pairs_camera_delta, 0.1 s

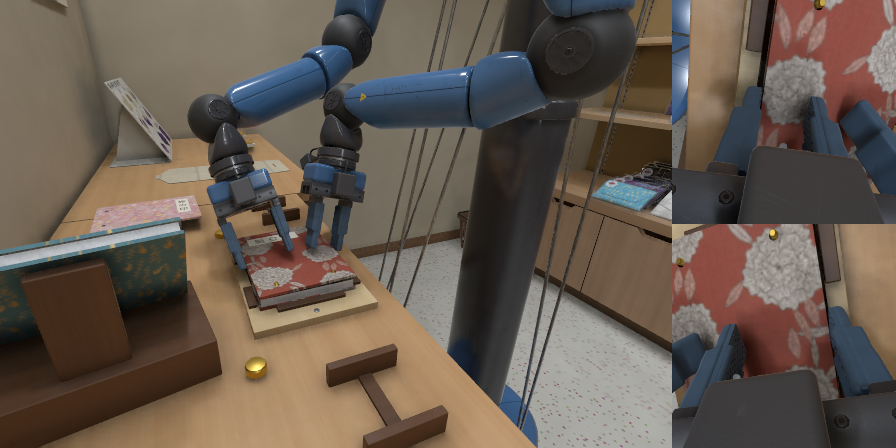R -112 45 580, 36 93 2, -90 35 -25, 67. L -19 29 616, -16 99 6, -88 -12 -45, 35. Base. Camera 323, 0 -92 -40

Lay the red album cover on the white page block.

R: position x=-5 y=-4 z=-4 rotation rx=+0.2 ry=+0.0 rz=-0.3 grip=-1 | L: position x=+5 y=-6 z=+0 rotation rx=-0.1 ry=-0.1 rz=+0.4 grip=-1 | base forward=+0 left=+0 turn_left=+0.0
